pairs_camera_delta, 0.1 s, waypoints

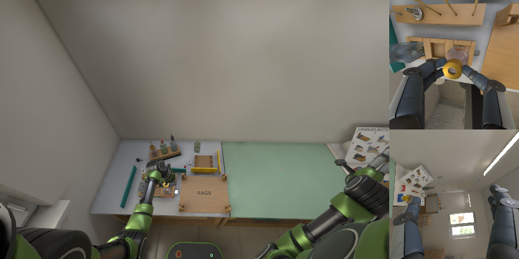R 634 108 519, 81 -47 36, -3 -65 -76, 126, tips 0 -75 146, 12 74 147, -12 74 147. L -180 350 947, -21 63 74, 97 19 12, 28, tips 0 22 145, 12 -21 146, -12 -23 147. Base. Camera 1079, 0 -66 -75

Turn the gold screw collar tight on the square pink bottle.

R: position x=+0 y=+0 z=+0 rotation rx=-0.4 ry=-0.3 rz=+0.1 index index_x=+0 index_y=+0 index_z=+0 middle middle_x=+0 middle_y=+0 middle_z=+0 | L: position x=-1 y=+1 z=-1 rotation rx=-0.3 ry=+39.8 rz=+45.0 grip=-15 thumb thumb_x=+0 thumb_y=-17 thumb_z=-6 index index_x=+0 index_y=+13 index_z=-4 middle middle_x=+0 middle_y=+14 middle_z=-4 | base forward=+0 left=+0 turn_left=+0.0
